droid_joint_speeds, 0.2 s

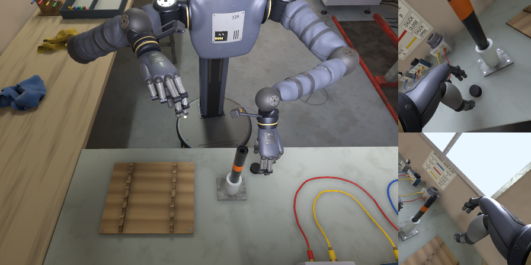R joints 81 65 -50 120 63 -64 34, 560 -232 1112, 51 11 -86, 80 32 51, 64, tips 15 7 124, 24 86 125, 6 86 126, -10 40 66, -21 39 59. L joints 81 23 -89 95 45 -77 77, 599 27 827, 2 0 -100, -100 1 -2, 64, tips 15 -8 124, 24 -86 125, 6 -87 125, -10 -40 66, -22 -39 60. Torso joints 581. Base. Camera 927 -221 1530, -56 7 -83, 14 99 -1

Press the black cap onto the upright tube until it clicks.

[0.00, 0.05, 0.08, -0.11, 0.27, 0.02, 0.07, 0.34, 0.000, 0.000, 0.000, 0.000, 0.000, 0.000, 0.000, 0.000, 0.000, 0.000, 0.000, 0.000, 0.000, 0.000, 0.000, 0.05, -0.09, -0.09, -0.10, 0.10, 0.01, 0.04, 0.33, 0.000, 0.000, 0.000, 0.000, 0.000, 0.000, 0.000, 0.000, 0.000, 0.000, 0.000, 0.000, 0.000, 0.000, 0.000, -0.016, 0.000, 0.000, 0.00]
